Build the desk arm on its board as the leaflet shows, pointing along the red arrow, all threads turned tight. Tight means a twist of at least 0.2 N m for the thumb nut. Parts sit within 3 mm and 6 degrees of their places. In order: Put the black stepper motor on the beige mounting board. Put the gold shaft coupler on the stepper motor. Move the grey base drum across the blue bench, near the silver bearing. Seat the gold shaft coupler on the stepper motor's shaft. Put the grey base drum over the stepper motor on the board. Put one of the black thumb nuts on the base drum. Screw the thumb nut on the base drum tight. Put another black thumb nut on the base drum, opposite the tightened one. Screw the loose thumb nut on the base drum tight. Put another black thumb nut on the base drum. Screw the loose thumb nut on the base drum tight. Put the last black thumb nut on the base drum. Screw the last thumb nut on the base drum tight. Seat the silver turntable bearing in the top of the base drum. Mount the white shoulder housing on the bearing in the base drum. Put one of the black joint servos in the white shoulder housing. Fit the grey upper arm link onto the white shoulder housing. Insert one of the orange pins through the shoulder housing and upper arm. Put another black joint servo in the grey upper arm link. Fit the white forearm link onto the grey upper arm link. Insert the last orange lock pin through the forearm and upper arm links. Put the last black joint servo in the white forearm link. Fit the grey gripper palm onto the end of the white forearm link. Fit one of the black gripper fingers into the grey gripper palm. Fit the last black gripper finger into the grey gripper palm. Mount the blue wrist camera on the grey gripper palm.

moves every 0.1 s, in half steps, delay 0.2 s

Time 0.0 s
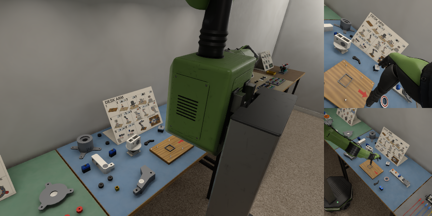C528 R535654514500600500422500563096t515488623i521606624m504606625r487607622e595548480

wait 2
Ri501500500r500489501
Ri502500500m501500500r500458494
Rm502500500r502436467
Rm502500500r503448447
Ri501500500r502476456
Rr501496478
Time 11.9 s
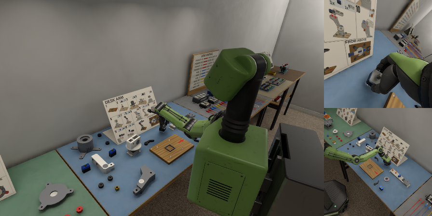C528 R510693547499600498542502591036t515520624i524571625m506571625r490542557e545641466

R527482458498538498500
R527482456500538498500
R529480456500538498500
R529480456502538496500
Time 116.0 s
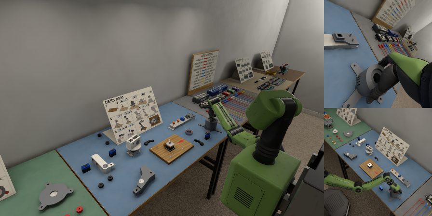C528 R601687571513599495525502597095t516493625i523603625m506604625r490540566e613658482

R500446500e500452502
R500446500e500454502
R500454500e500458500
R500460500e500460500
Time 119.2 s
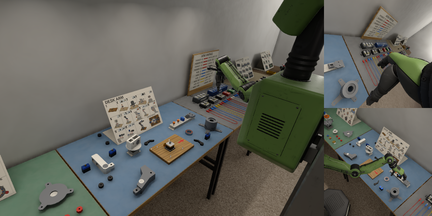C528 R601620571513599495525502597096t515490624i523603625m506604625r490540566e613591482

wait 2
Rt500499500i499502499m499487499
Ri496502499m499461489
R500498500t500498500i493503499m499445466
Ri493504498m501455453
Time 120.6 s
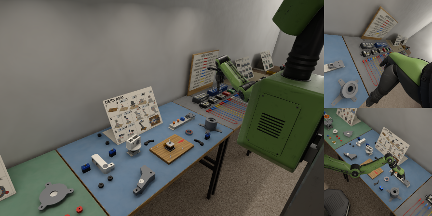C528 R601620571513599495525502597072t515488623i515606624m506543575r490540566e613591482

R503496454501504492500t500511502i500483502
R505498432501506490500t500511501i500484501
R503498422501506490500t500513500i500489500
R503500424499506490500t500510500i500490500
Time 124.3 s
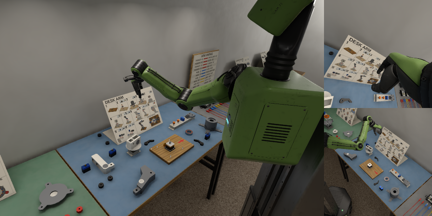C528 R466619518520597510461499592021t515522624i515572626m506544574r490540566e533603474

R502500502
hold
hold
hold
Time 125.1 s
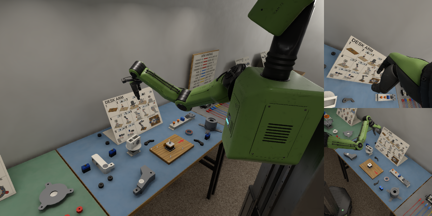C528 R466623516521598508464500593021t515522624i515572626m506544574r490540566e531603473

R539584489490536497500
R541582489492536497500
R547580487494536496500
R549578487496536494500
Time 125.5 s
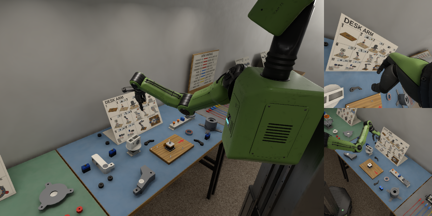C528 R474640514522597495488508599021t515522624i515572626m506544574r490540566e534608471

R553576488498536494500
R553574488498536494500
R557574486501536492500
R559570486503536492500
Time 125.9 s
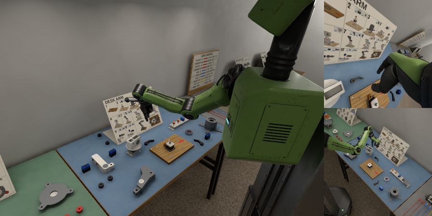C528 R484656511523596487514510598021t515522624i515572626m506544574r490540566e539613468

R565566484505534490500
R565564484505534490500
R567562485507534490500
R567558485509534491500
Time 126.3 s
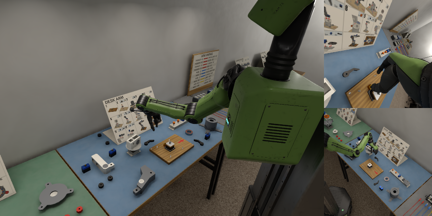C528 R496670508525595482539507592021t515522624i515572626m506544574r490540566e543617466

R563548486509530491500
R553538490507524490500
R530520494
R512508497
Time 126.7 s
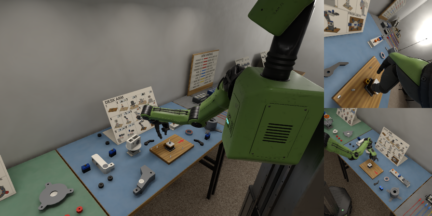C528 R509681505527594482559499581021t515522624i515572626m506544574r490540566e548621463

R502500498500500500500
hold
hold
hold
hold
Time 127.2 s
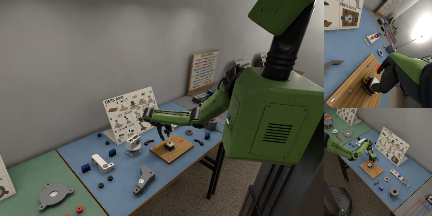C528 R512683504528594481561497579021t515522624i515572626m506544574r490540566e549622463

R498522502502504504500
R498546502502508506500
R500558500501512508500
R502554500503512508500
R502544500504510506500
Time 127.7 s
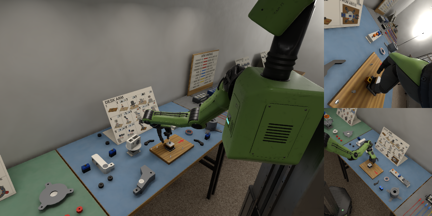C528 R512688504526595481564498577021t515522624i515572626m506544574r490540566e548622462

R502532498502508504500
R500516500
hold
hold
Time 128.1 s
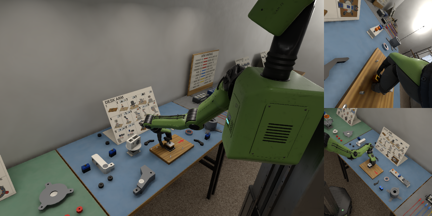C528 R512697504520596481569500572021t515522624i515572626m506544574r490540566e544622459

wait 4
R502500498t500506500i500494500
hold
Rt500506500i500494500
Rt500505500i500494500
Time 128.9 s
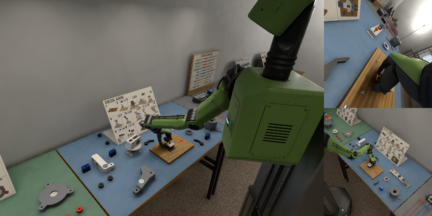C528 R512698504520596481570500572021t515522624i515572626m506544574r490540566e544622459

Rt500504500i500494500
Rt500504500i500494500
R500500500t500504500i501494500
Rt500505500i501494500
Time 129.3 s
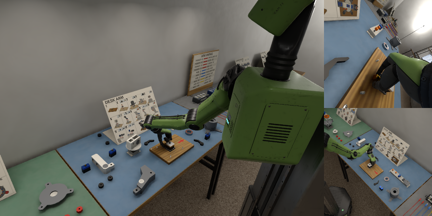C528 R512698504520596481570500572008t515530624i515563626m506543574r490540566e544623459

Rt500502499i500496499
Rt500507498i501492497m500500499r500500498
Rt501512496i502488495m500500497r500500497
Ri502489496r500500497
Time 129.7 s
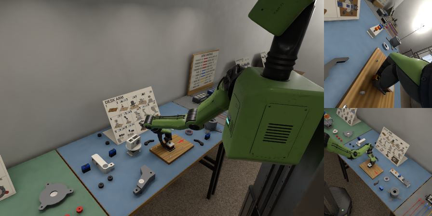C528 R512698504520596481570500572005t515532625i516559627m506543574r490540566e544623459

Rt501508498i501494498m500500497r500500497
Rt501506498i501495498m500500497r500500497
Rm500500497r500500497
Rm500500497r500501497
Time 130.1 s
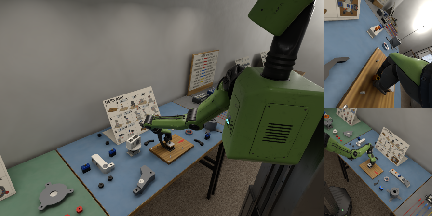C528 R512698504520596481570500572004t515532624i516558625m506544571r490540563e544623459

Rm500500497
hold
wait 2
R492482499500494500500
R482466499500488500500
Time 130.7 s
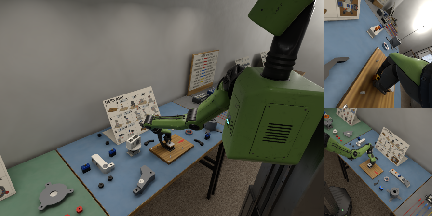C528 R512698504520596481570500572004t515532624i516559625m506544567r490541559e544623459

R464458500496478504500
R450460501492470505500
R438458500489464507500
R436456498489462507500
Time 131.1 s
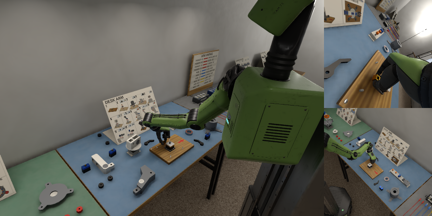C528 R509692504520596481563502577004t515532624i516559625m506544566r490541559e546623460

R436456498491460507500
R438454498491460507500
R442452496494462506500
R444450494496462506500
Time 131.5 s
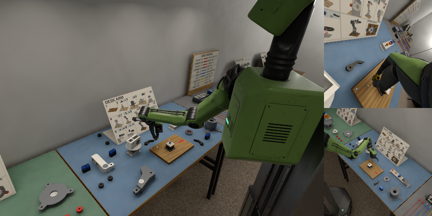C528 R496684504520596480540511591004t515532624i516559625m506544566r490541559e544621461

R444448494498460506500
R446448494498460506500
R450446495500460504500
R452444495502460504500
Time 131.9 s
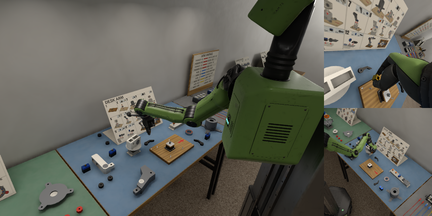C528 R485673504522596482513515598004t515532624i516559625m506544566r490541559e541620462

R454444495502460504500
R456442495504460502500
R458440493506460502500
R458438493508462503500
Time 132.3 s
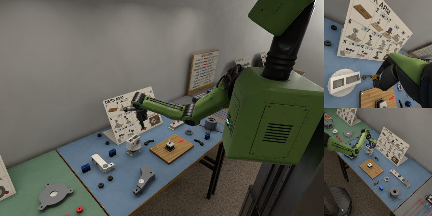C528 R475662503523597489484514598004t515532624i516559625m506544566r490541559e539618463

R460440491508462503500
R462438491510462501500
R466436492512462501500
R468436492512462501500
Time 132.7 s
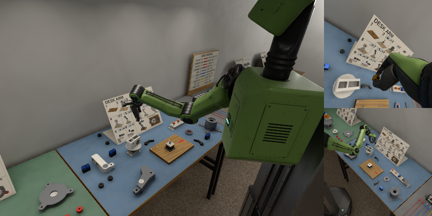C528 R468651502524597499461510592004t515532624i516559625m506544566r490541559e537616464

R471438490514464499500
R474444492512468499500
R486466495508482501500t502506499i500495499r500501500
hold
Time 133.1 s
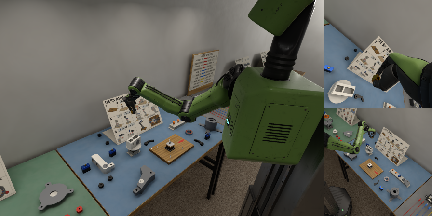C528 R460637501521596516435502576004t515532624i516559625m506544566r490541559e535614464

hold
R500500500500500500500
hold
B493500499
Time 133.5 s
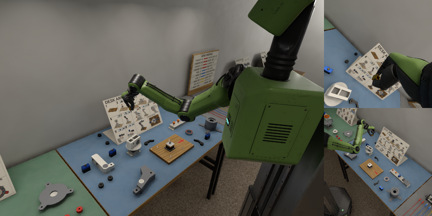C528 R458632501520596521429499571004t516532624i516560626m506544566r490542559e534614464

B480500498
B465500496
B453500495
B444500493
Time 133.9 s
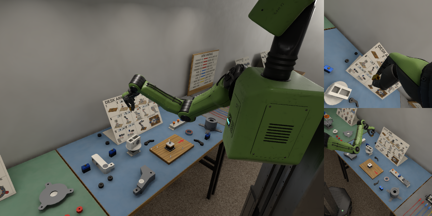C528 R460633501520596521429499571004t517532624i516560626m506544566r490542559e537614464

Rt499505499i501493498 B438501493
B435501492
B436501494
B441500495
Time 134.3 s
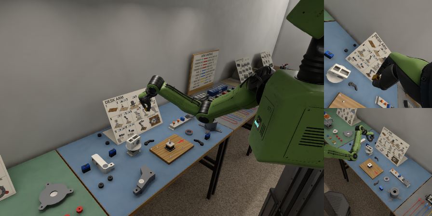C528 R482632500520596521430499572004t517532624i516560626m506544566r490542559e560614462

B449500495
B460500496
B473500496
B487500499
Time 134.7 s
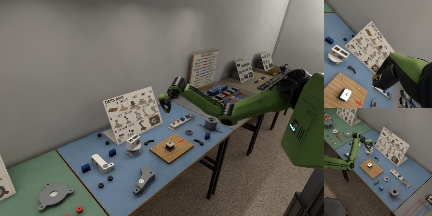C528 R512632499520596520432499573004t515532625i516559626m506544566r490542559e586614460

hold
hold
hold
hold
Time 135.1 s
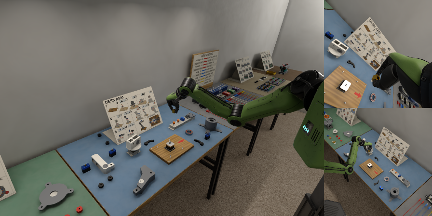C528 R520632498520596520432499574004t515532625i516559626m506544566r490542559e594614459

hold
hold
hold
hold
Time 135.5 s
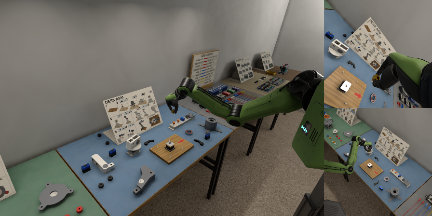C528 R519632498521596520432499573004t515532625i516559626m506544566r490542559e593614459

R500506500
R502516500e500516500
R502530498e500532500
R500542498e500544500
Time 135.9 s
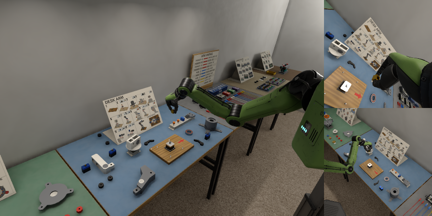C528 R519633498521596520432499573004t515532625i516559626m506544566r490542559e593614459

R498550500e500546498
R498554500e502548498
R500552500e502548498
R500546498e500546500
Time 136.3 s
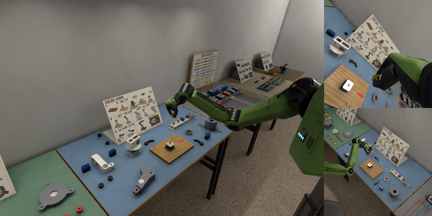C528 R519641498521596520432499573004t515532625i516559626m506544566r490542559e594622459

R500544498e500546500
R498544500e500544500
R500544500e500544500
R500546500e500544500
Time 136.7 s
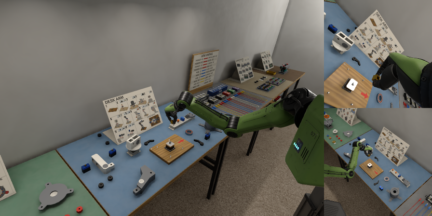C528 R519650498520596520432499573004t515532625i516559626m506544566r490542559e594632459

R500544498e500544500
R500544500e500544500
R500542500e500544500
R500544500e500544500
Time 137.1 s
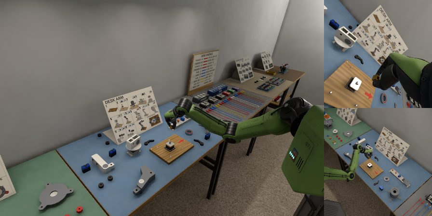C528 R519660498520596520432499573004t515532625i516559626m506544566r490542559e594641459

R500542498e500544500
R500536498e498542500
R500524500e496534502
R500512500
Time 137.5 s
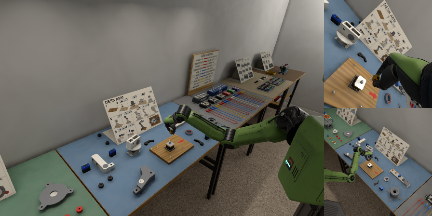C528 R519668498520596520432499573004t515532625i516559626m506544566r490542559e594650459

R500502500
hold
hold
hold
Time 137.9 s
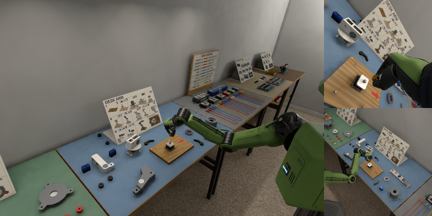C528 R519673498521596520432499573004t515532625i516559626m506544566r490542559e593654459

R500526502500498500500
R502548502
R502556502498498500500
R500542502
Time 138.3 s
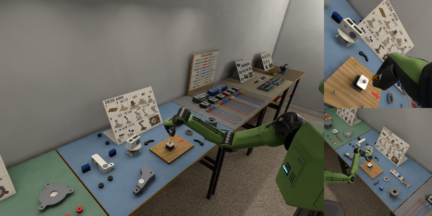C528 R519674499520596520432499573004t515532625i516559626m506544566r490542559e594655459

R500526500500498500500
hold
hold
hold
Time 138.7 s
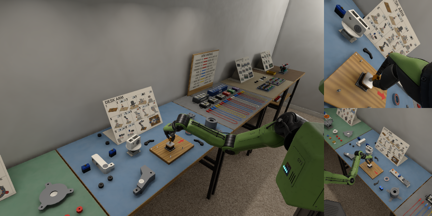C528 R520683499520596520431500572004t515532625i516559626m506544566r490542559e596657457

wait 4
R500500500500502502500
R498502500
hold
R500502500
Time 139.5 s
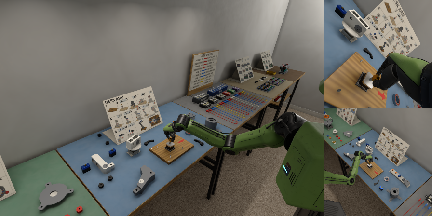C528 R520683499520596520431499572004t515532625i516559626m506544566r490542559e597657457

R500504500
hold
R500504500
R500504500
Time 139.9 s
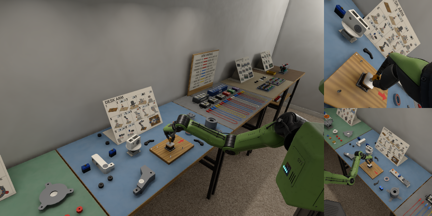C528 R519684499519596520431499573004t515532625i516559626m506544566r490542559e597657457

R500506498
R500506498500500500500
hold
R500502500
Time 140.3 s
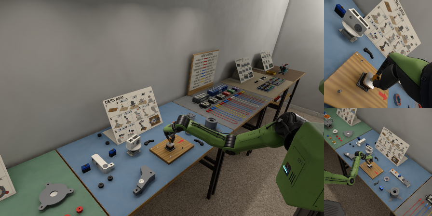C528 R519685499519596519431499573004t515532625i516559626m506544566r490542559e597658457

hold
Rt501506498i501495498
hold
hold
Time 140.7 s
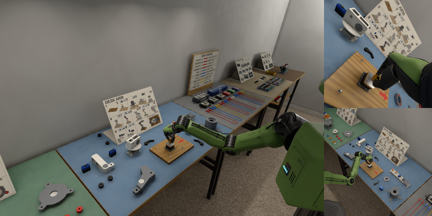C528 R519685499519596519431499573004t515532625i516559626m506544566r490542559e597658457

hold
hold
R500502500
R500506500500498498500
R500510500
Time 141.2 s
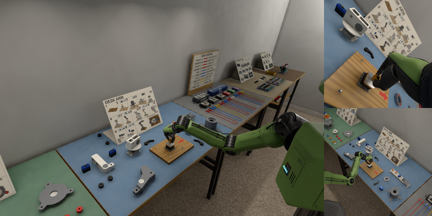C528 R519685499519596519431499572004t515532624i516559625m506544566r490542559e597658457

R498510500500498500500
R500510498
R500510498
R500510500
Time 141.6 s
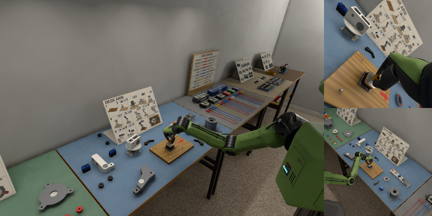C528 R519687499520596520430500572004t515532624i516559625m506544566r490542559e597658457

hold
hold
Rt501507498r500500499
Ri501494499m500501499
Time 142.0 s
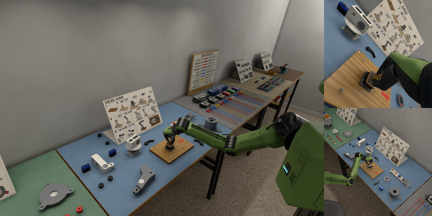C528 R519688499519596520430500571004t515532624i516559625m506544566r490542559e598658456

Rt501509498i501492498m500501498
Rt501510497i501491497r500501498
Rt501511497i501490497m500500498
Rt501513496i502489496
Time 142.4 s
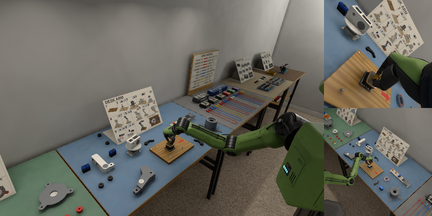C528 R519688499519596520430499571004t515532624i516559626m507545565r490542558e598658456

Rt501506498i501494498
Rt500499500i500501500m500500501r500499501
Rt500498500i500502500
Rt500497500i499503500
Rt500496500i499504500
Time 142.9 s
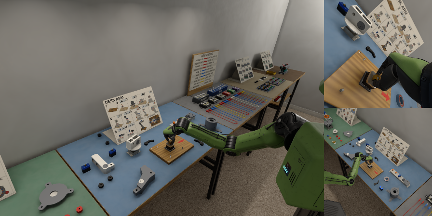C528 R519688499519596520430499571006t515531624i516560625m507545564r490542557e598658456

Rt500492500i499510500m500500502r500500502
Rt500491500i499511500r500499505
Ri499511500m500498505r500499506
Rt500499500i500505500m500498505r500499505
Rt500502500i500499500m500500506r500499504
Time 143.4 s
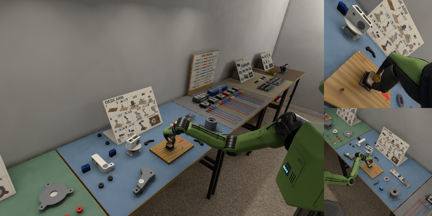C528 R519689499519596519430500572017t515524624i515567625m507545566r490542559e598658456

R498492498m500501504
R498478498m500500502
R498468500500502500500m499500502
R498468500500504500500
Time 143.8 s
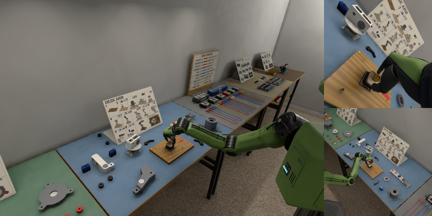C528 R519689499520596519430500572019t515523624i515571625m507543572r490540565e598658456

R498476500
R500486500500502500500
hold
hold
